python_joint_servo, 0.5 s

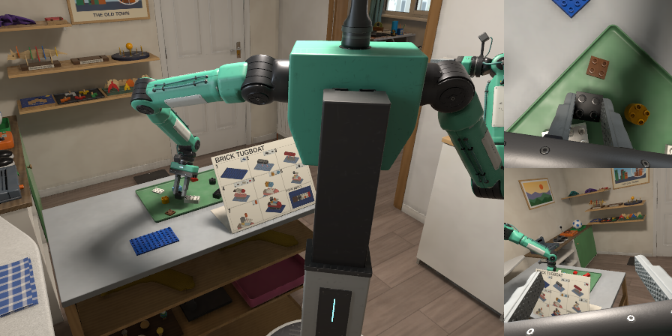R joints 13 32 31 129 -67 84 -26, 428 -289 1396, 34 94 -7, 94 -34 -2, 110. L joints 41 77 -88 85 79 -71 -2, 303 629 873, -45 12 -89, 26 96 0, 30. Torso joints 856. Base. Camera -1009 79 1700, 87 16 -46, 18 -98 -1
right.servo_j([0.229, 0.555, 0.535, 2.251, -1.161, 1.471, -0.455])
right.gripper.move(0.110)
left.servo_j([0.714, 1.336, -1.544, 1.476, 1.382, -1.231, -0.042])
left.gripper.move(0.030)
torso.move(0.856)
base.move(0.000, 0.000, 0.000)

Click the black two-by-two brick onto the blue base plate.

right.servo_j([0.230, 0.555, 0.533, 2.250, -1.162, 1.471, -0.455])
left.servo_j([0.553, 1.505, -1.639, 1.710, 1.080, -1.000, -0.132])
left.gripper.move(0.021)
